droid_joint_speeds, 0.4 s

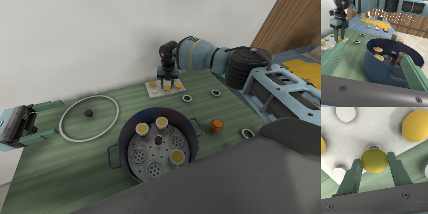R joints 113 24 -98 53 -87 80 51, 659 -239 48, 0 0 -100, -38 -93 0, 44. L joints 84 69 -68 104 -10 56 -98, 465 198 223, 1 -100 0, -100 -1 -1, 95. Torso joints 404. Base. Camera 186 -25 503, 58 -21 -78, -34 -94 0

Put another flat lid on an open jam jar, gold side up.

[0.15, 0.76, -0.01, 1.11, -0.07, 0.07, 0.10, 0.64, 0.00, 0.00, 0.00, -0.01, 0.00, 0.01, 0.00, 0.13, 0.000, 0.000, 0.000, 0.000]
